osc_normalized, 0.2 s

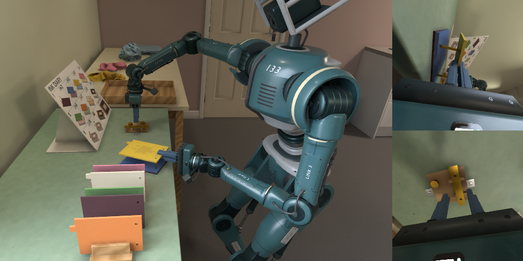R 492 -402 63, 1 0 -100, 15 99 0, 40. L 430 -90 51, 84 -55 0, 0 0 100, 4. Base. Camera 572 801 604, -26 -86 -45, -96 26 5

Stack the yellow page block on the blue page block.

[0.000, 0.000, 0.000, 0.000, 0.000, 0.000, 0.26, -0.002, -0.002, -0.029, 0.000, 0.000, 0.000, 1.00, 0.000, 0.000, 0.000]
